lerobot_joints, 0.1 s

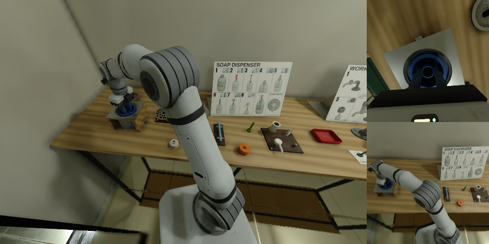R joints -34 26 85 2 65 156, 544 332 87, 5 7 -100, 84 -54 0, 30. Torso joints 343. Camera 2 135 524, 67 -13 -73, -20 -98 0
{"j1.pos": -33.8, "j2.pos": 26.1, "j3.pos": 84.7, "j4.pos": 2.1, "j5.pos": 64.7, "j6.pos": 155.7, "grip.pos": 27, "t1.pos": 343.1}

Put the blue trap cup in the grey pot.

{"j1.pos": -33.6, "j2.pos": 26.3, "j3.pos": 85.9, "j4.pos": 2.7, "j5.pos": 62.7, "j6.pos": 155.2, "grip.pos": 18, "t1.pos": 343.1}
